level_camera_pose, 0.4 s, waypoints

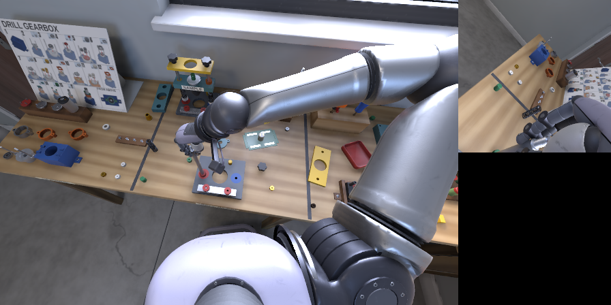R -96 421 217, -1 100 1, -96 -1 27, 3, tips 12 31 104, 20 44 106, 5 48 105, -8 35 48. Base. Head -6 63. Camera 617, 0 89 45, 100 0 0
R476605304499600501404499527003t500500500i500500500m500500500r500500500 B500500500 E500500

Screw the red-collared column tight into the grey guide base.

R476605305499600500404499527000t501507498i500498499m499494497r500501499 E500499
